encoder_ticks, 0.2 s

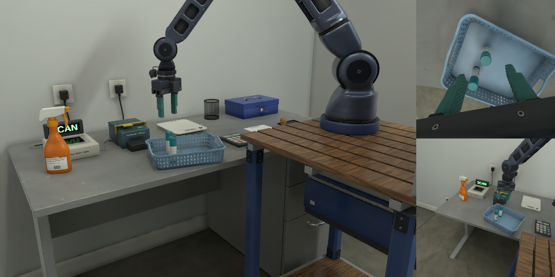R joints -47 30 10 112 -9 37 40, 515 453 173, 1 1 -100, 38 -92 0, 60. Camera -647 1028 464, 80 -52 -29, -54 -84 -1
1514,2395,2161,3328,1948,2468,2504,60

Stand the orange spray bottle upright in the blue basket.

1528,2349,2187,3298,1944,2537,2439,60
